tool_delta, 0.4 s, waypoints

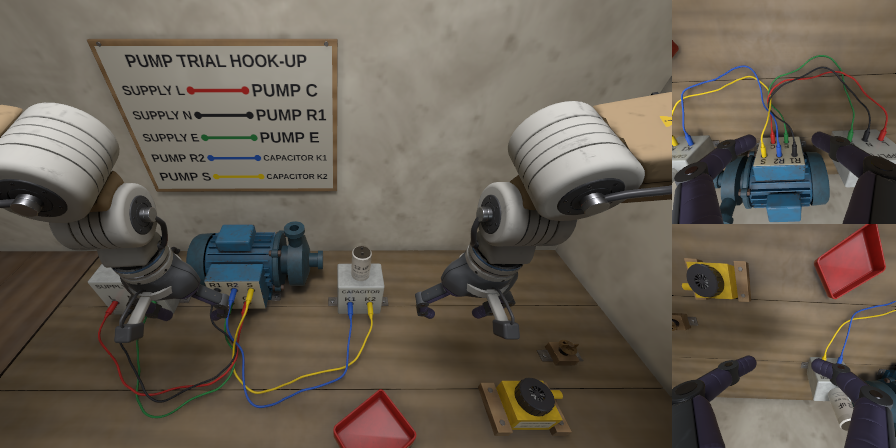R 189 422 276, 0 99 15, -100 0 -1, 60, tips 0 -38 138, 0 38 139. L -230 422 272, 0 99 15, -100 0 -1, 60, tips 0 39 138, 0 -38 139. Base. Head 0 40. Camera 1392, 0 65 76, 100 0 0

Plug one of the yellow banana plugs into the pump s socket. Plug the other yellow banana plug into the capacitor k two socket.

done
